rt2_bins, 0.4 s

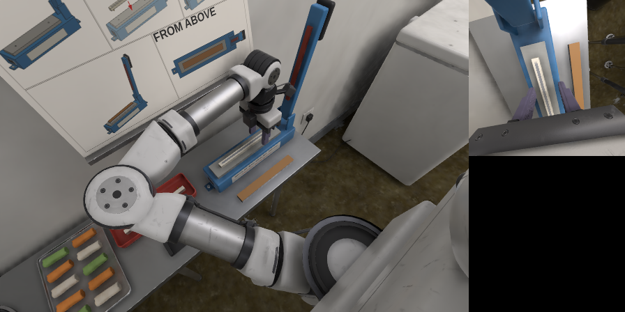R 591 -158 106, -1 0 -100, -100 -1 1, 44. Base. Camera 293 134 646, 45 -30 -84, -63 -78 -6

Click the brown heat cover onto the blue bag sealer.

0 75 128 117 128 128 128 153 128 128 128
